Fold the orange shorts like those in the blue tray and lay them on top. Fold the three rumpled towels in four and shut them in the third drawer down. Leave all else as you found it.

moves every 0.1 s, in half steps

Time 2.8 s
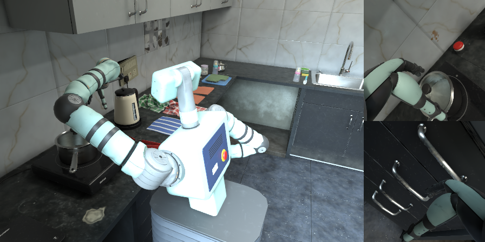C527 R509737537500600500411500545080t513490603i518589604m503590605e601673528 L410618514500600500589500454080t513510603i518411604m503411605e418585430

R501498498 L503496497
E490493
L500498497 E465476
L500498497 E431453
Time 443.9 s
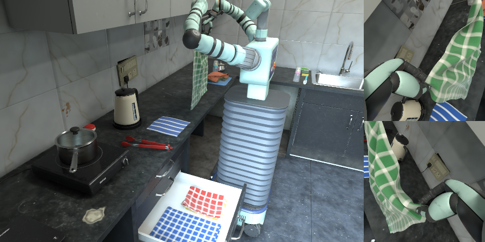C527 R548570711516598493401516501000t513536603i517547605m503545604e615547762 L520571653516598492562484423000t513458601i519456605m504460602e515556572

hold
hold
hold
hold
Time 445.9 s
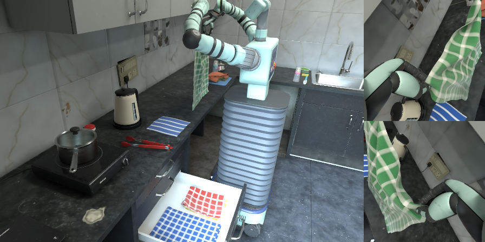C527 R550572711515599493401515501000t513536603i517547605m503545604e618548763 L522571652515599493562485423000t513458601i519456605m504460602e515555572

R534514506501500502500 L526500490
R532516507 L525500493501502502500e499504498
R529518506501500502500 L523500494501504502500
R521520503 L517502494501504502500
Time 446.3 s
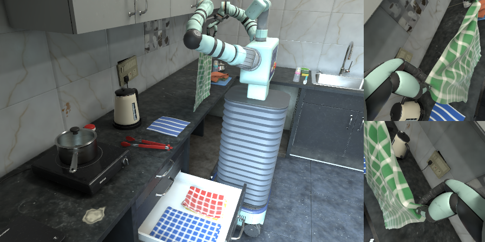C527 R557577713513599494401513501000t513536603i517547605m503545604e625550765 L527571651513599493560487421000t513458601i519456605m504460602e515556570

R512522503501500502500 L509504496
R496530506501500502500 L496516500501500502500
R480536509502500504500 L479528507502500504500
R466542513502500504500 L465540516502502504500
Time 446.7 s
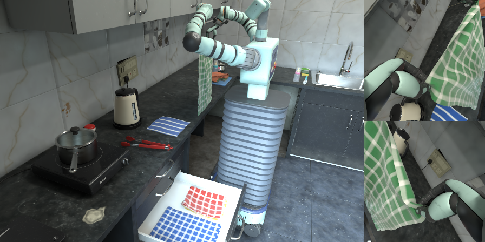C527 R554584715511599494401511501000t513536603i517547605m503545604e626554767 L524577652511599494560489421000t513458601i519456605m504460602e514559570

R460544518502500504500e472536506 L458548519502500504500
R458542519502500504500e475536507 L456546518502500504500
R460540518502500504500 L459542517502500504500
R463540515502500504500 L462540518503500505500
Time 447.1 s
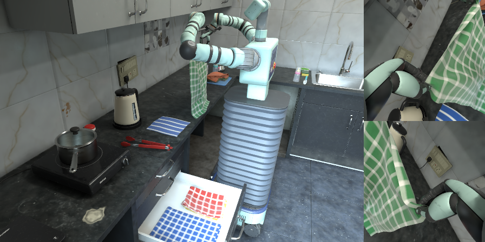C527 R545594720509599495400509501000t513536603i517547605m503545604e621561769 L514587657509599495560491421000t513458601i519456605m504460602e511569572

R464540517503500505500 L462540518
R462540518 L459540517502500504500e490552518
R460538518502502504500 L456540520503500503500
R457538517502502504500 L455540521503500503500
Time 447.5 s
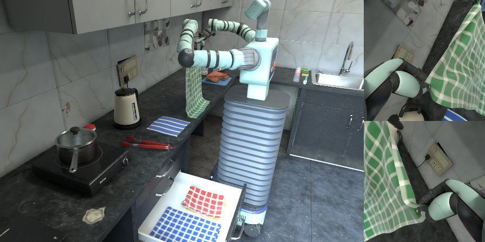C527 R537603724507600496400507501000t513536603i517547605m503545604e616567769 L506596661507600497560493420000t513458601i519456605m504460602e509579575

R457540517503500505500 L456540518502500504500
R460538518 L457538517
R462536518502500504500 L460538518503500505500
R462536518502500504500 L458536519
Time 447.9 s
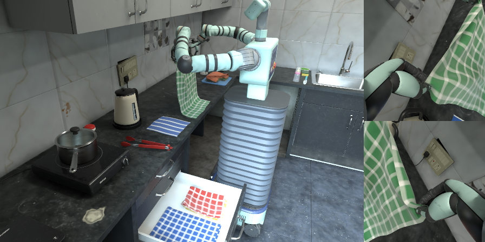C527 R526613729505600497400505501000t513536603i517547605m503545604e611574769 L494606666505600498560495420000t513458601i519456605m504460602e509588579

R462534518502500504500 L458536519502500504500
R461534516502500504500 L460538518502500504500
R461538516 L460538518
R462538518502500504500 L459540517
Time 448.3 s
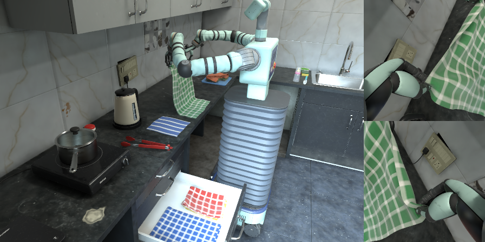C527 R516622733504600498400504501000t513536603i517547605m503545604e605581767 L484616671504600498560496420000t513458601i519456605m504460602e509595584

R462538518 L457540517502498504500
R462540518 L458540519
R462540518 L460542518
R461538516502502504500 L460540518
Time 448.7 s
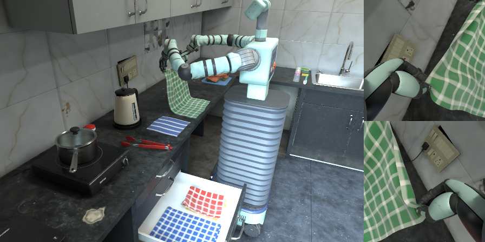C527 R507632738503600499400503501000t513536603i517547605m503545604e600587764 L474626675503600499561497421000t513458601i519456605m504460602e510601589

R463536515 L460538518502500504500
R464534517502500504500 L462534518
R464530517 L462532518
R465524514 L464526517502500504500
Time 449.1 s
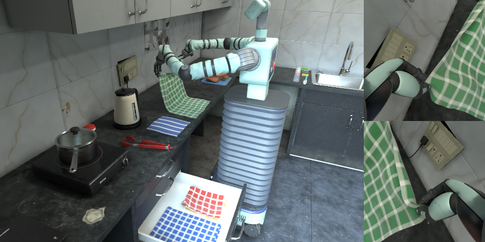C527 R499640742502600499400502501000t513536603i517547605m503545604e594593760 L465634680502600499561498420000t513458601i519456605m504460602e511604596

R466518513 L464520517
R466512513502500504500 L465514514
R468506512 L467506515502500504500
R469502514 L467502515
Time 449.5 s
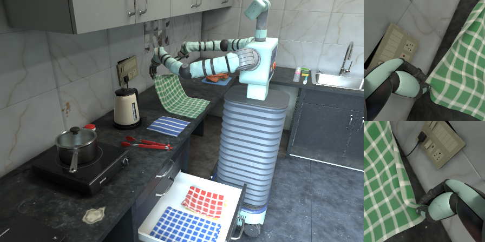C527 R491644745501600500400501501000t513536603i517547605m503545604e588596755 L457638684501600500560499420000t513458601i519456605m504460602e512604604

R469498514 L465498516
R468496512 L467496515
R470496512 L469494514
R476496511 L475494512
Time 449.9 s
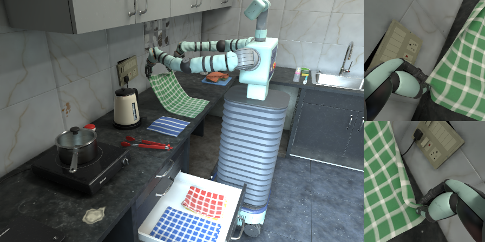C527 R484644749501600500400501501000t513536603i517547605m503545604e581596749 L449639687501600500560499420000t513458601i519456605m504460602e514599615

R484496508 L484494508
R492496502 L495494503
L502494499
hold
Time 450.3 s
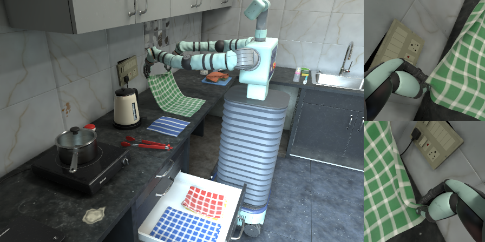C527 R482644750500600500400500501000t513536603i517547605m503545604e578596746 L447639689500600500560500420000t513458601i519456605m504460602e515596620

R504496498
hold
hold
hold
L506494495
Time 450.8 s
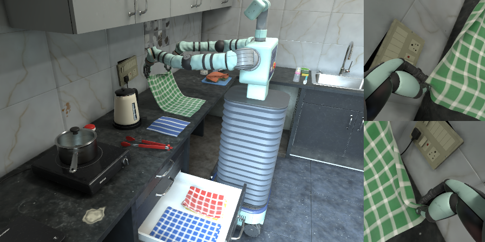C527 R482644750500600500400500501000t513536603i517547605m503545604e578596746 L447639689500600500560500420000t513458601i519456605m504460602e515596620

hold
L507496497
hold
hold
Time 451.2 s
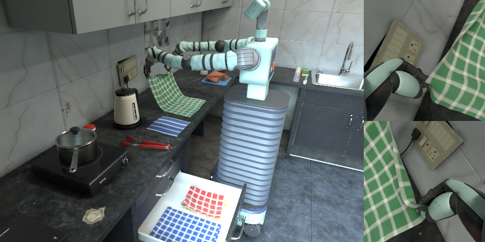C527 R482644750500600500400500501000t513536603i517547605m503545604e578596746 L448638688500600500560500420000t513458601i519456605m504460602e515596619

hold
hold
R505506497 L508504494
R505514497 L512512492
R503520497 L514516491
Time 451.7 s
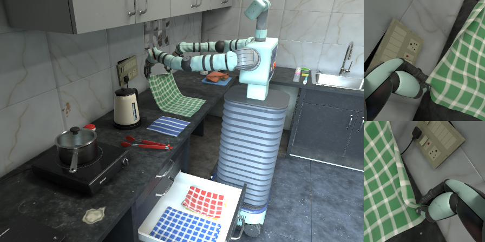C527 R482646750500600500400500501000t513536603i517547605m503545604e578597746 L448640688500600500560500420000t513458601i519456605m504460602e514598618

R503524497500498500500 L514520491
R505526496 L515522489
R505524497 L516522488
R505520497501500502500 L519520489
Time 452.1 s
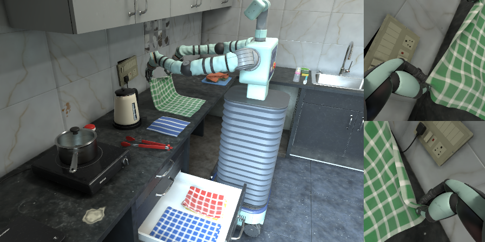C527 R482652749500600500400500500000t513536603i517547605m503545604e578600744 L451646686500600500561500420000t513458601i519456605m504460602e514603613

R507516497 L521514488
R511510495 L525510486
R518504492 L531508486
R527502487 L536504483
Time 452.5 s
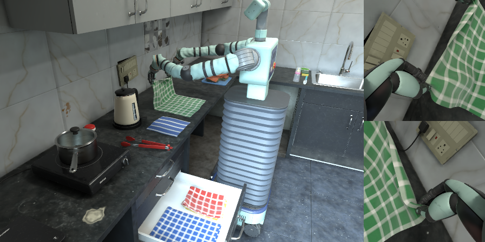C527 R484655749500600500400500500000t513536603i517547605m503545604e580602746 L456649684500600500561500420000t513458601i519456605m504460602e514608606

R535502486 L544504480
R543502483 L547504478
R545502479 L548504480
R545502479e528498527 L548504480
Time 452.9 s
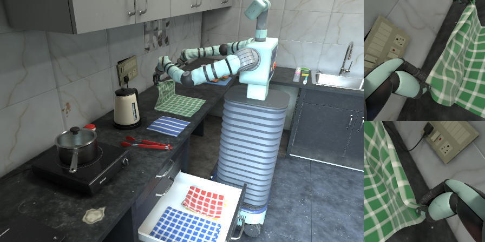C527 R492657745499600501400499500000t513536603i517547605m503545604e588604753 L465651679499600500561501420000t513458601i519456605m504460602e514613596

R544506480 L548506480
R540508482 L545512479
R539512484 L545516479
R540516482 L545518479
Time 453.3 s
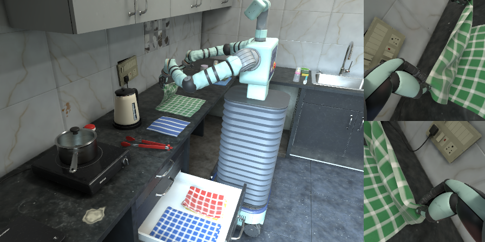C527 R501659741499600501400499500000t513536603i517547605m503545604e595604758 L475654675500600500561500420000t513458601i519456605m504460602e516618587

R542520481 L545522479
R542522481 L546528481
R543524483 L546530481
R543526483 L544530480
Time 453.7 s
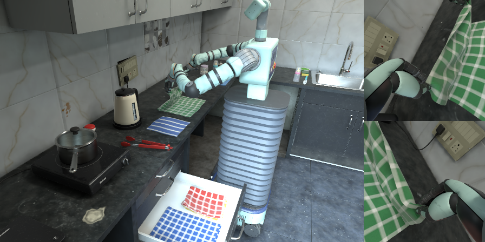C527 R510665737499600501400499500000t513536603i517547605m503545604e602607761 L485660670500600500561500420000t513458601i519456605m504460602e520623581

R542526481 L544532480
R540526482 L544532482
R538526482 L543530483
R538526482 L540530482
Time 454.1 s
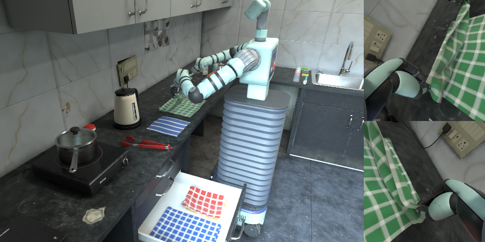C527 R518671733499600500400499500000t513536603i517547605m503545604e608611762 L495668666500600500561500420000t513458601i519456605m504460602e524628575

R536528483 L540530482
R535528484 L541530483
R535528484 L539530484
R535528486 L536530483
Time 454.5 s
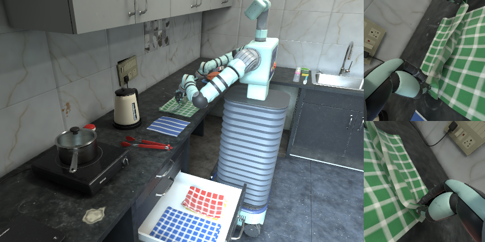C527 R526678729500600500400500500000t513536603i517547605m503545604e613616762 L503675662500600500561500420000t513458601i519456605m504460602e529633570

R534526487 L535530484
R533520485 L533528485
R535516484 L531524486
R537512485 L529520487
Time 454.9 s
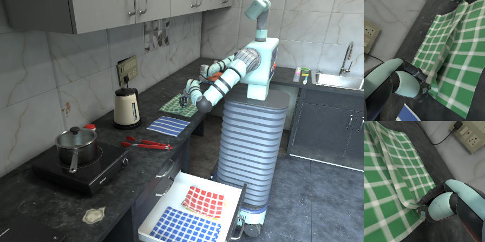C527 R533683726500600500400500500000t513536603i517547605m503545604e618620762 L510682659500600500560500420000t513458601i519456605m504460602e535637567

R539508484 L528518485
R541504483 L526516486
R539502484 L525514488
R532504488 L519512489
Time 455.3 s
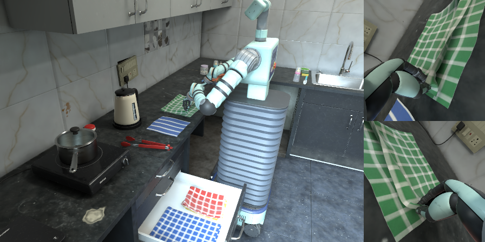C527 R542685722499600500400499500000t513536603i517547605m503545604e625622762 L516686656500600500561500420000t513458601i519456605m504460602e539639564

R522506490 L512510492
R509506496 L507508497
R500508500 L502506499
R495510503 L500506500
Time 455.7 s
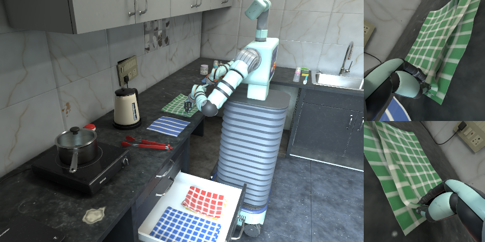C527 R544687721500600500400500500000t513536603i517547605m503545604e627623762 L517688655500600500560500420000t513458601i519456605m504460602e540640563

R491512504 L502506499
R489510505 L502504499
R491510504 L501502497
R492508502 L501502497
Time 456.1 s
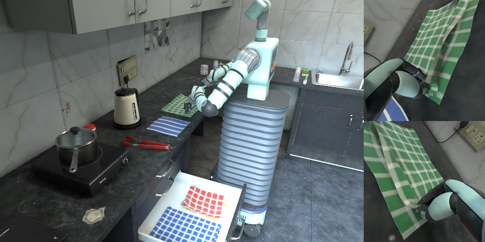C527 R542690723500600500400500500000t513536603i517547605m503545604e625624761 L517690655500600500560500420000t513458601i519456605m504460602e541641563

R495504503 L502502499
R496500502
hold
hold
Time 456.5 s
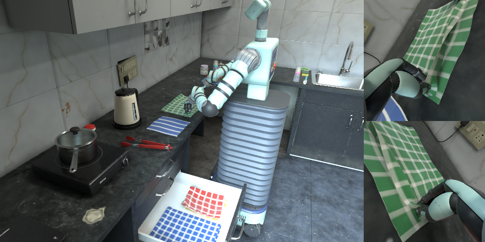C527 R541691723500600500400500500000t513536603i517547605m503545604e624625760 L517691655500600500560500420000t513458601i519456605m504460602e541641563

hold
hold
hold
L498498501
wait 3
R502494499 L496496502
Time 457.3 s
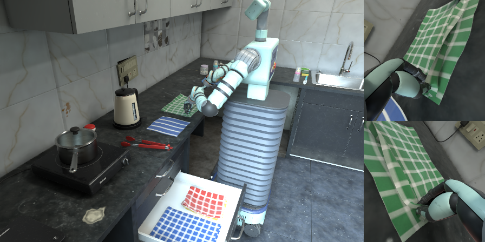C527 R541691723500600500400500500000t513536603i517547605m503545604e624625760 L517691656500600500560500420000t513458601i519456605m504460602e541641564

R500490500 L493496503
R498488501 L491498504
R498490501 L493498503
Rt502518491i500485493m501495498 Lt502487493i498514493m500501499
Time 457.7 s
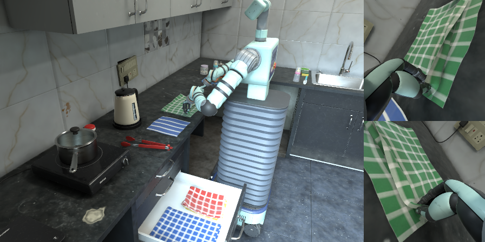C527 R540690723500600500400500500000t513536603i517547605m503545604e624624761 L515691657500600500560500420000t513458601i519456605m504460602e540641565

R504496498t501504498i501495498m500501500 Lt501501500i499504498m499496502
R506496499t500492501i500504500m500507501e498492505 L503496497t500514503i500494500m500490503
R506496499t499493501i499503500m500505501e500492504 L504496494t501513504i501498500m499491504
R508496498t499487501i499509500m500510501 L506498493t500520504i500492500m500485503
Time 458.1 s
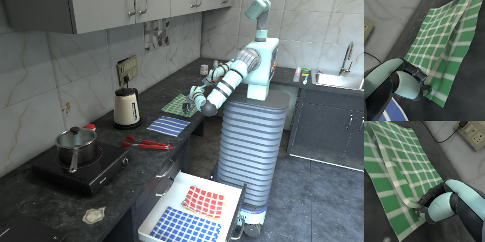C527 R541690724500600500400500500005t513531604i518549605m504550605e624623762 L515691656500600500561500420001t512465603i518450605m504454604e540641564

R510496498t499494501i500504501m500504501 L507498492i500498500m499491502
R511498499t500492500i500508500m500507500 L507496492t500510500i501492499m500488500
R511498499t500497500i500503500m500502500 L507496492t500500499i500497500m500498500
R511498499t500493500i500507500m500507500 L507498490t500503499i500494500m500496499
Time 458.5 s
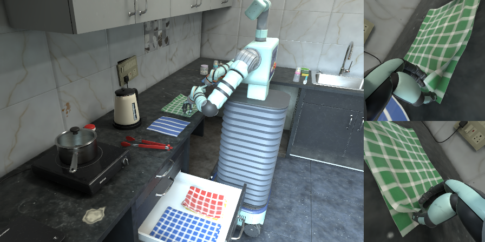C527 R543689723500600500400500500021t513522604i518557605m504557605e625623762 L516690655500600500560500420023t513478605i518444605m503442606e541640563

R511496499m500505500 L507496490t500505500i500494501m500497500
R513496499 L511496491i500495500
R517496499 L512496488
R517496499 L511496486
